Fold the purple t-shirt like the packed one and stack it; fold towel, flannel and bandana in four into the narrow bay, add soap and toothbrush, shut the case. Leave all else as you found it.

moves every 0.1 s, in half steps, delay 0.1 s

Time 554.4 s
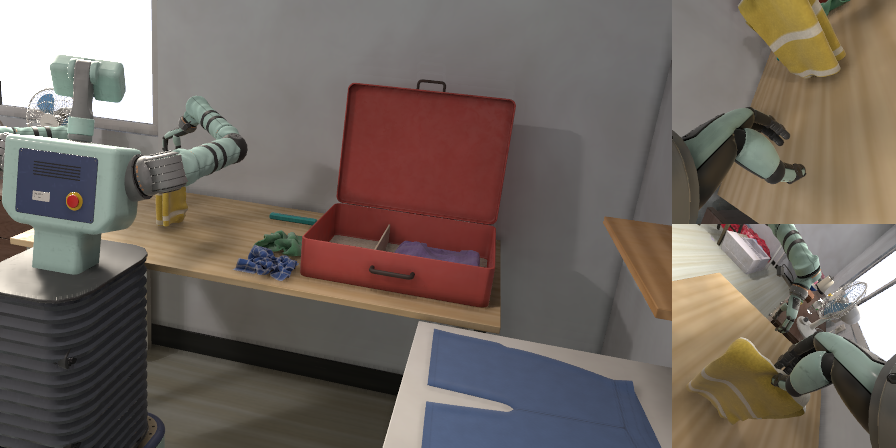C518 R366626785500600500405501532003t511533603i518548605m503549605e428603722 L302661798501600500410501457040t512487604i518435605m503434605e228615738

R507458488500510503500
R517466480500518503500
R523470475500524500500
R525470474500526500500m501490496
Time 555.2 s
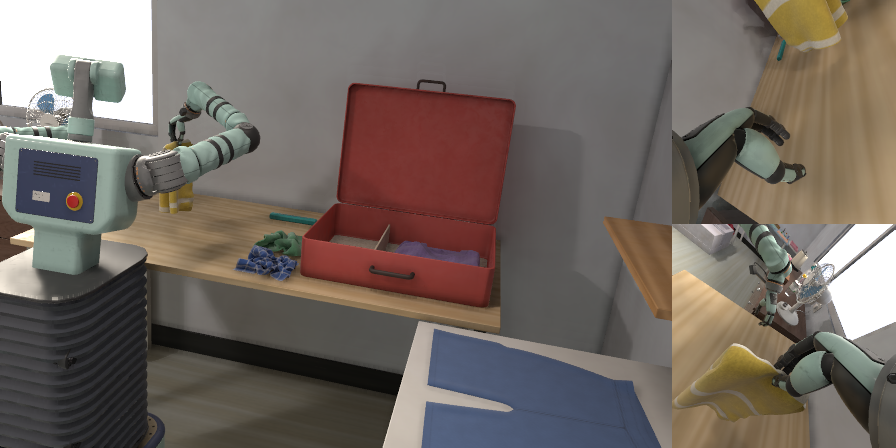C518 R373612777500600500420500560003t510533603i519548605m504550605e438592714 L302661797501600500409501457040t512487604i518435605m503434605e228615738

R523470475500526500500
R525470474500526500500
R525470474500526500500
R523470475500526500500
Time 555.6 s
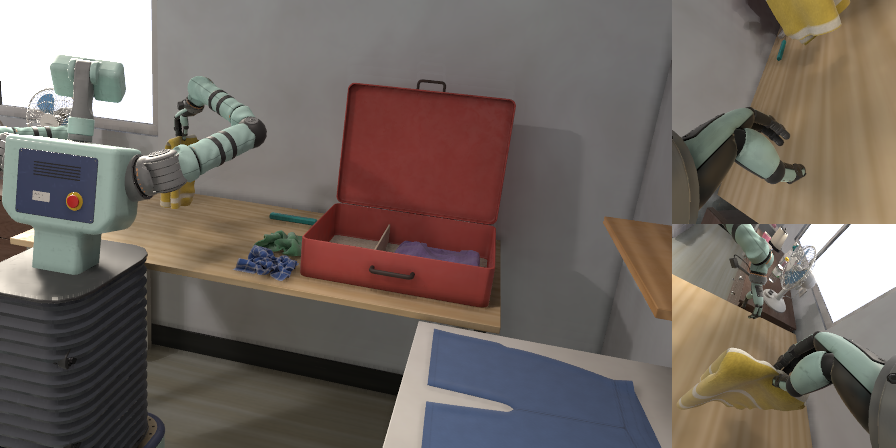C518 R378607772500600500433500574003t510533603i519547605m504550605e443587707 L302661797501600500409501457040t512487604i518435605m503434605e228615738

R517478480500520500500
R508490491
hold
hold
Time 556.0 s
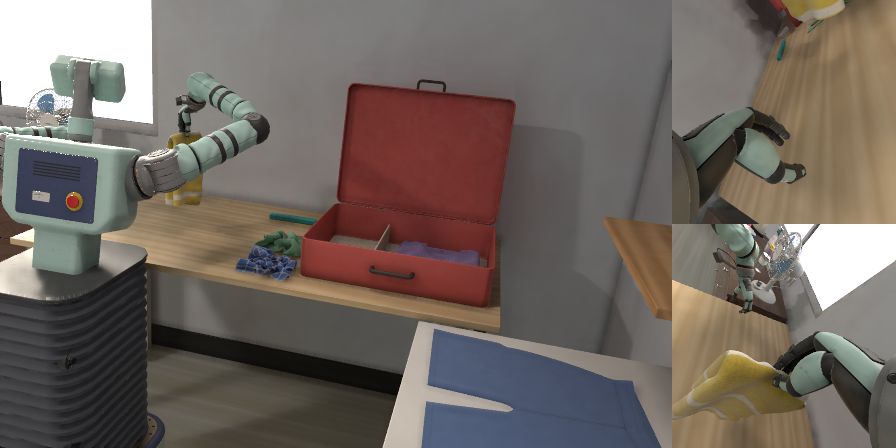C518 R381603769500600500442500582002t509533603i519547605m504550605e446583703 L302661797501600500410501457040t512487604i518435605m503434605e228615738

hold
hold
hold
R499496494
